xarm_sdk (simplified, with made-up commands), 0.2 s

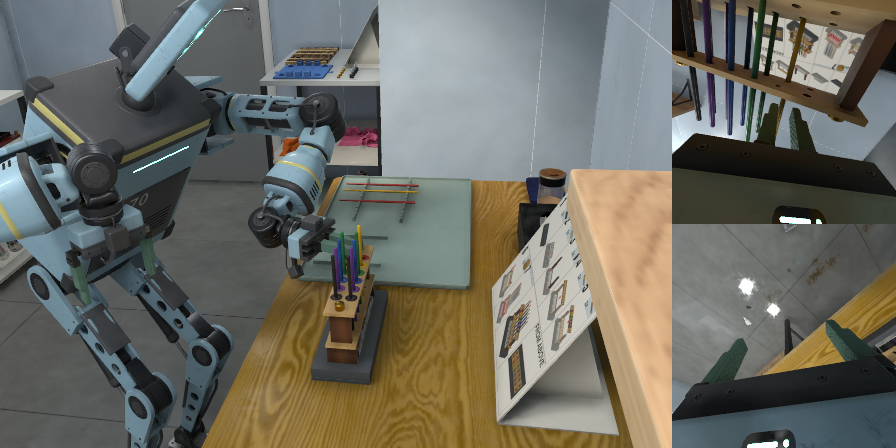R 379 -330 233, 0 0 -100, 25 97 0, 110. L 632 37 177, 100 1 -1, -1 100 0, 18. Base. Camera 1217 -954 804, -48 76 -45, 86 51 -5
right.set_servo_cartesian([379.0, -329.6, 232.9, 179.8, 0.2, 165.4])
right.set_gripper_position(850)
left.set_servo_cartesian([631.8, 36.5, 176.7, -179.7, 89.5, -179.3])
left.set_gripper_position(136)
base.move(0.0, 0.0, 0.0)

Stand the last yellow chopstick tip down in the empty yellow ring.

right.set_servo_cartesian([378.8, -329.4, 233.0, 179.9, 0.2, 165.4])
left.set_servo_cartesian([607.7, 68.2, 183.5, -172.1, 84.3, -170.7])
